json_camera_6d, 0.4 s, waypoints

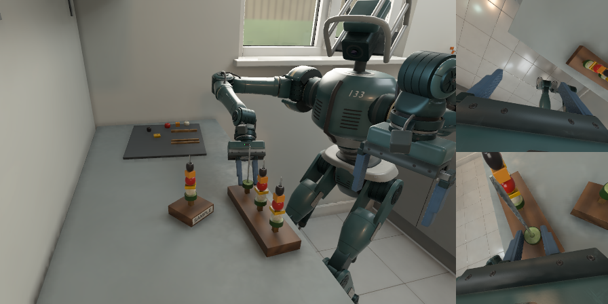R 59 86 862, 4 94 -35, -100 1 -7, 34. L 277 81 498, -3 91 42, -59 -35 72, 110. Base. Camera 508, 3 -91 -42
{"right": {"position": [0.059, 0.086, 0.862], "rotation": [0.067, -0.351, -0.934, -0.997, 0.010, -0.075], "gripper": 0.034}, "left": {"position": [0.277, 0.081, 0.498], "rotation": [-0.804, 0.229, -0.549, -0.594, -0.355, 0.722], "gripper": 0.110}, "base": [0.000, 0.000, 0.000]}

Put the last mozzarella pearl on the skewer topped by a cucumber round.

{"right": {"position": [0.059, 0.086, 0.862], "rotation": [0.067, -0.350, -0.934, -0.997, 0.009, -0.075], "gripper": 0.047}, "left": {"position": [0.277, 0.081, 0.497], "rotation": [-0.804, 0.229, -0.549, -0.594, -0.355, 0.722], "gripper": 0.110}, "base": [0.000, 0.000, 0.000]}
